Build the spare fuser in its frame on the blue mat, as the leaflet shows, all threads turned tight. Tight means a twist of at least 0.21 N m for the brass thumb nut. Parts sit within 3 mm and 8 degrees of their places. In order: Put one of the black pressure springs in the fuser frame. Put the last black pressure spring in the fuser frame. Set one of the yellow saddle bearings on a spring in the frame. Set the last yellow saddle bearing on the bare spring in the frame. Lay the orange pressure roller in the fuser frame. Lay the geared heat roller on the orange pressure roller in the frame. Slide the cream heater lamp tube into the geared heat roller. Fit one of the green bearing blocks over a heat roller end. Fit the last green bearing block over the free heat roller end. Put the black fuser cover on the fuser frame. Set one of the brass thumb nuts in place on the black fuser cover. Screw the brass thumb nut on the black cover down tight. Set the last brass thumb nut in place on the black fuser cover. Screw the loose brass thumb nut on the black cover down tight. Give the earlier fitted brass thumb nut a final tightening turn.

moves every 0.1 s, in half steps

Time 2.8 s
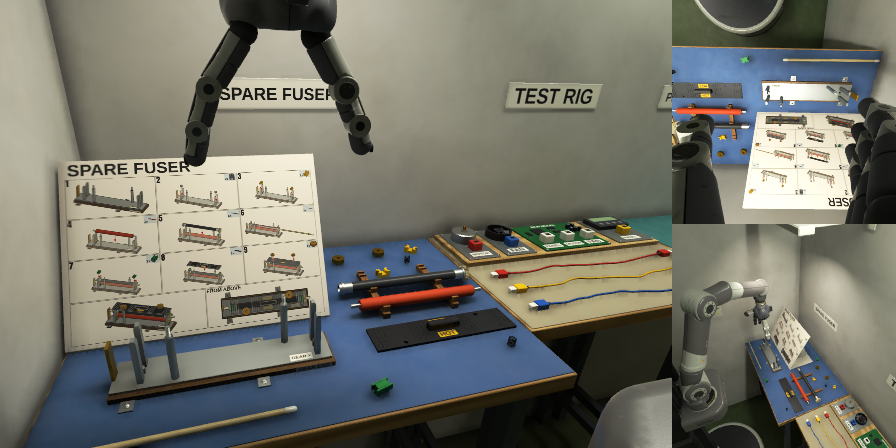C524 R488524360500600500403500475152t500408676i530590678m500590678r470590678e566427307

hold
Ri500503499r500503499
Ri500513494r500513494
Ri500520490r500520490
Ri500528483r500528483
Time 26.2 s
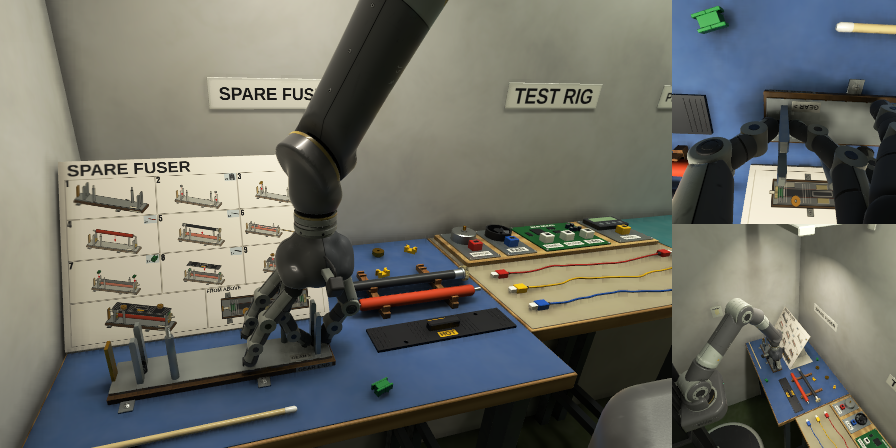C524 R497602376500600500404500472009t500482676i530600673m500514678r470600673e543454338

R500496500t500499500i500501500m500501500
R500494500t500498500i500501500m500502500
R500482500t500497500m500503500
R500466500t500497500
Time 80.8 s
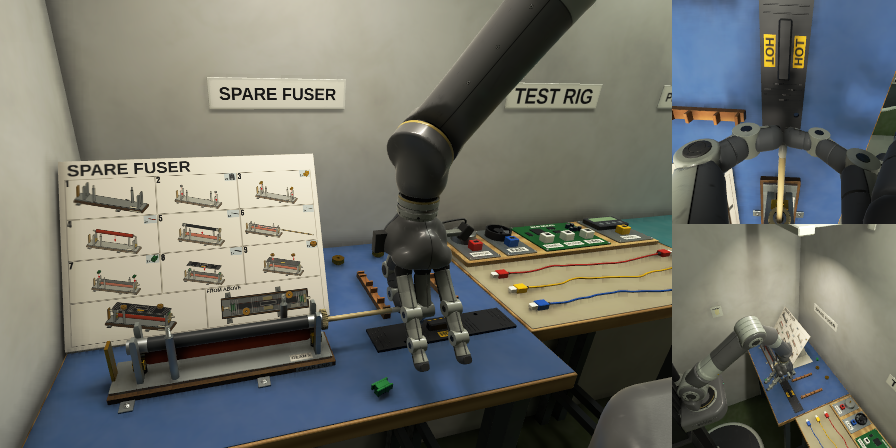C524 R531599386500600500528500404000t500488658i530625657m500508660r470619662e583452350

R427500478t500500499m500498499
R427498478t500502498i500498502m500495497r500503497
R427498480t500502498i500494506r500499501
R431500479i500491507r500497502
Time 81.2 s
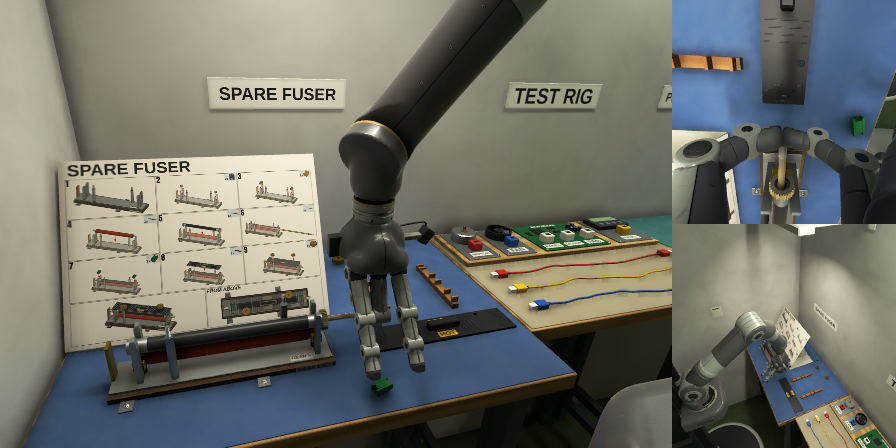C524 R515599381500600500528500404000t500488657i530620661m500507660r470617664e572454351

R441500481i500492507m500495498r500497503
R458500487t500503498i500492506m500494497r500496503
R475500494t500504498i500492506m500493496r500497502
Ri500492505m500492496r500495503
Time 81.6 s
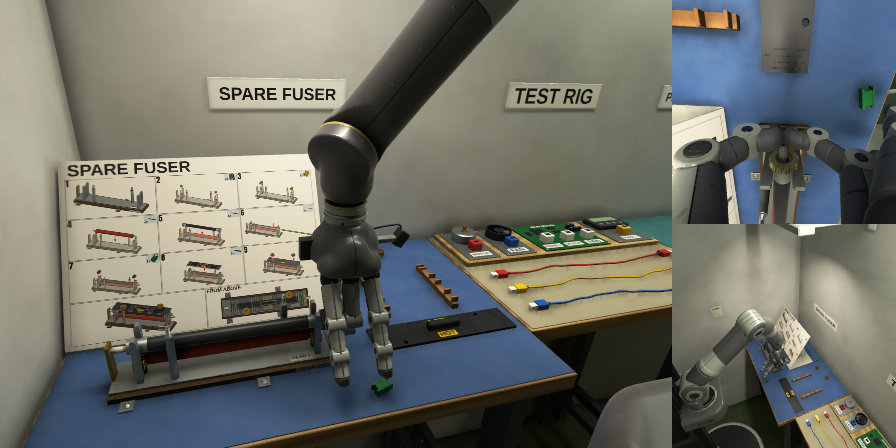C524 R507599379500600500528500404000t500488657i530610668m500507660r470612668e566455351

Rt500505497i500493504m500492495r500495503
Ri500494503m500491495r500494504
Ri500493504r500493504
R500498500i500493504
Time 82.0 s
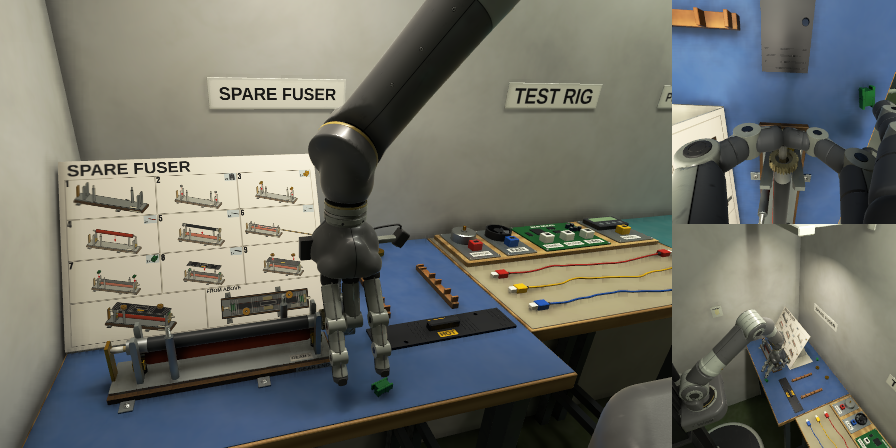C524 R507599379500600500528500404000t500488657i530602673m500506660r470604672e566455351

R506486501500502500500i500494503
R512472501500506500500r500497501
R516468496500520500500t500504498i500498501m500492496r500497501
R513470491500538500500t500505497i500497501m500492495r500496502
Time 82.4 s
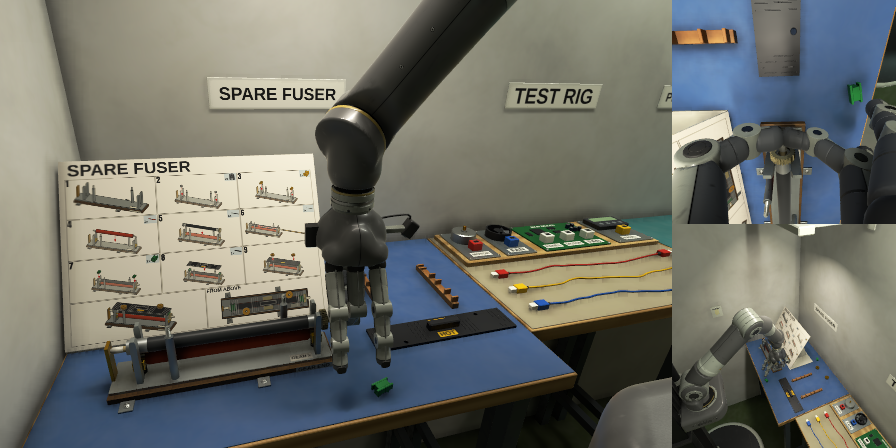C524 R509593378500600500517500401000t500488657i530597676m500506660r470599674e569452348

R510472486498556500500m500491495r500495502
R511472480498570500500
R512470476500578500500
R511470474500580500500
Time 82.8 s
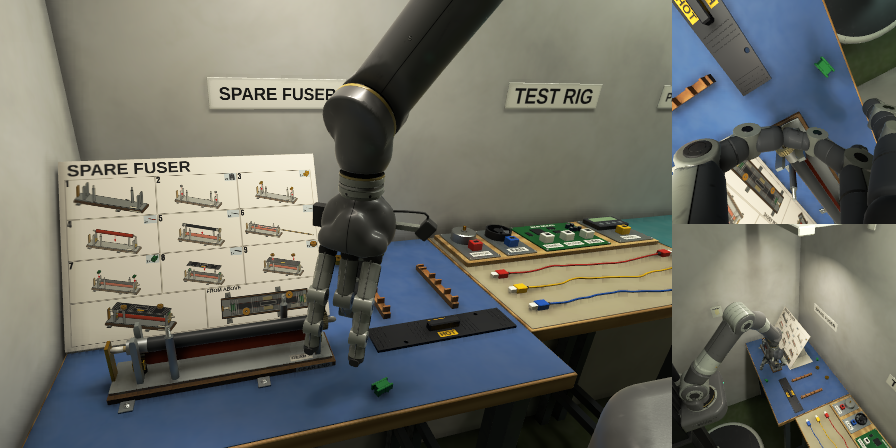C524 R512587373500600500463500407000t500488657i530594676m500506660r470595676e568444340

R510470476500580500500t500504498i500496501m500493496r500496502
R510470478498578500500t500501500i500499501m500499499r500498501
R509474480498570500500t500500499i500507497r500506497
R508480484498558500500i500512494r500512494
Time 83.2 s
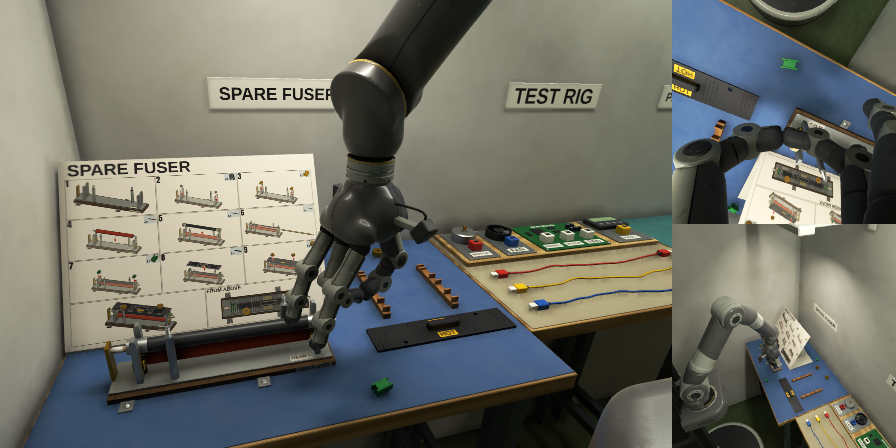C524 R514580369500600500419500442000t500488657i530597676m500507660r470596676e567438331

R505486487498540500500t500500499i500512494r500513493
R504490493500524500500i500509495r500510495
R503496497500512498500i500506496r500506496
Ri500504497r500504498
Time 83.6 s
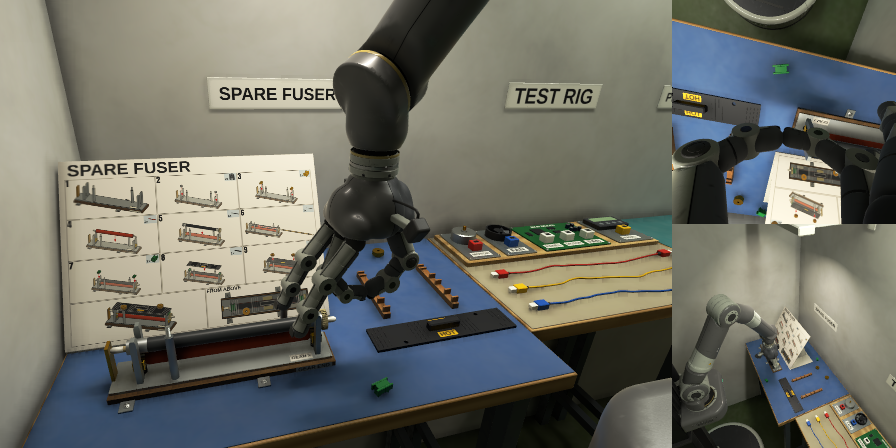C524 R514579367500600500410500457000t500487657i530607669m500507660r470608669e566436327

hold
Ri500502499r500502499
Rt500500501
Rt500494507i500498502m500508508r500497502
Rt500469521i500491505m500534520r500491505
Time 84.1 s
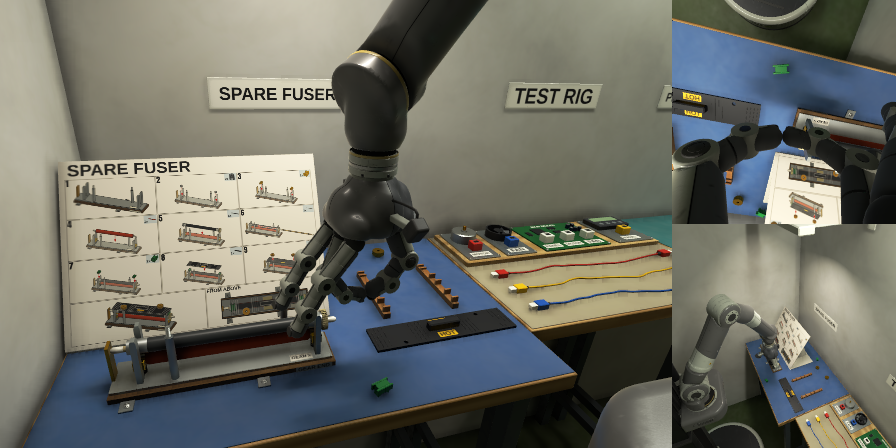C524 R514579367500600500410500456005t500484661i530609669m500512665r470609669e566436327

Rt500442522i500485508m500556522r500485508
Rt500432512i500484508m500567511r500484508
Ri500489505m500544501
Rt500473496m500524496
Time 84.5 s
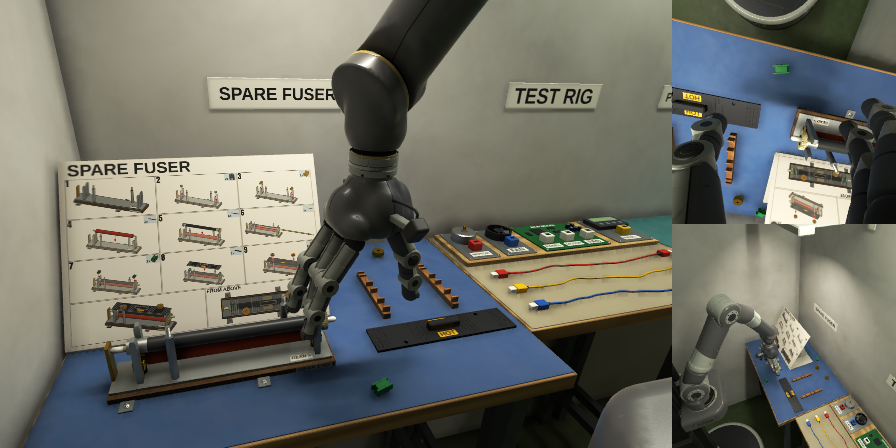C524 R514579367500600500410500456140t500416680i530592677m500580682r470592678e566436327

Rt500487495m500513496
Rt500492497m500509497
R500500498500502502500t500500498i500495501m500501498r500495500
R505502489500512502500t500510499i500487501m500490499r500487500
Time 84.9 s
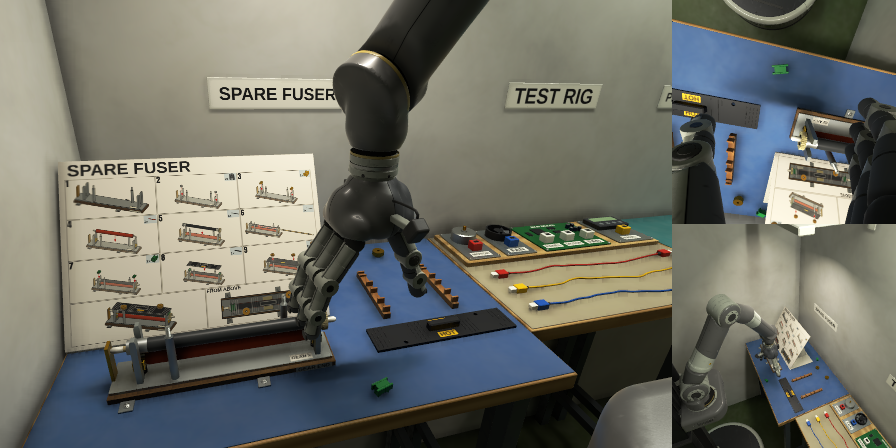C524 R514579367500600500409500458152t500410677i530588678m500587679r470587679e566436327

R511504474500524500500i500487500
R518508453500538500500t500509498i500490499m500490499r500489499
R523512440500554500500t500507499i500490500m500489500r500489500
R530518431500572500500t500507500i500489500m500489500r500488500
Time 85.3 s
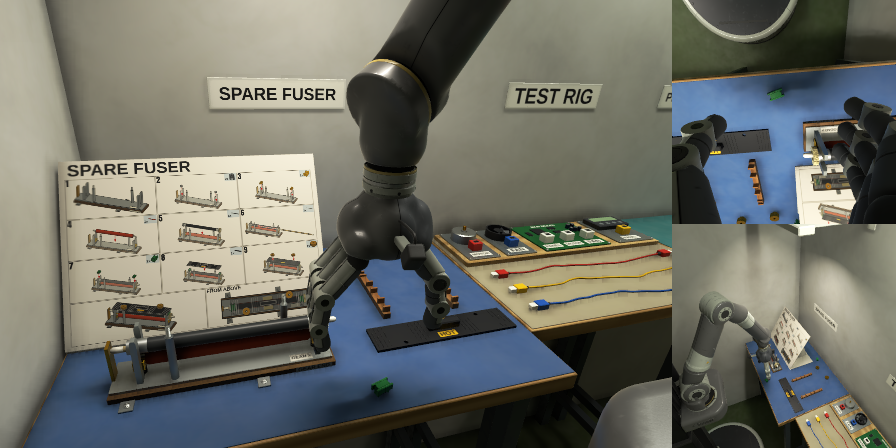C524 R519581356500600500400500492126t500423676i530572678m500572678r470572678e566433321

R529524435500584500500t500507500i500488500m500488500r500488500
R519530464498590500500t500507500i500489500m500489500r500488500
R511536499498592500500t500508500i500488500m500489500r500488500
R502538523498582500500t500508499i500488500m500488500r500488500
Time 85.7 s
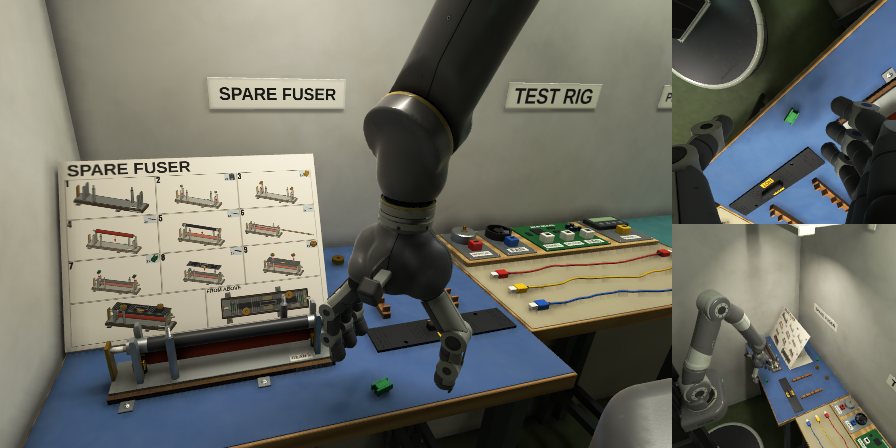C524 R522587350500600500414500550107t500430676i530560678m500560678r470559678e560432318

R498532532500568500500t500509499i500488500m500488500r500488500
R497522528500550500500t500510500i500488500m500488500r500488500
R498514516500532500500t500510500i500488500m500488500r500488500
R500506508502514500500t500511500i500488500m500488500r500488500
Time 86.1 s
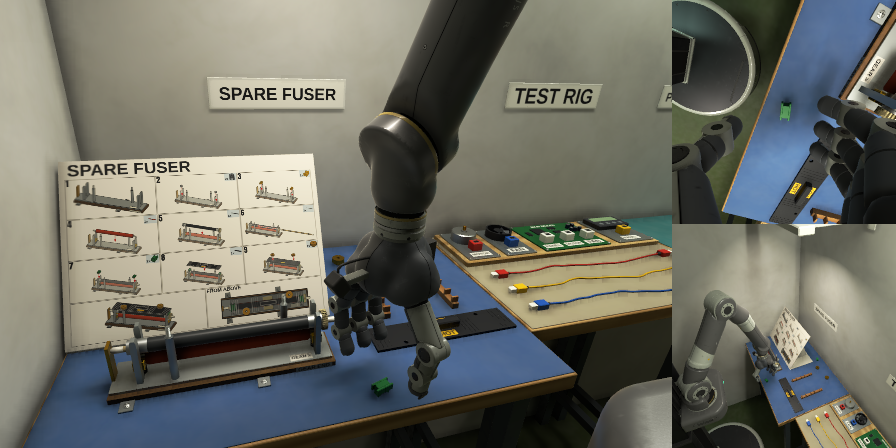C524 R522593356500600500442500581079t500441676i530543678m500543678r470542678e555437322

R500502502t500511500i500488500m500488500r500488500
R500500500t500511500i500488500m500488500r500488500
R500500500500500500500t500512500i500488500m500488500r500488500
Rt500512500i500489500m500489500r500495500
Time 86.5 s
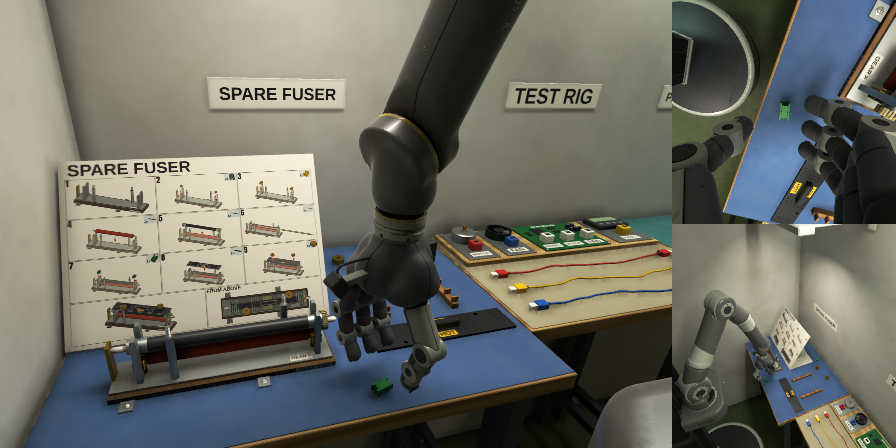C524 R522593356500600500442500581055t500453676i530531678m500531678r470530678e554437322

Rt500512500i500494500m500494500r500495500
Rt500512500i500496500m500496500r500496500
Rt500512500
Rt500505500r500499500
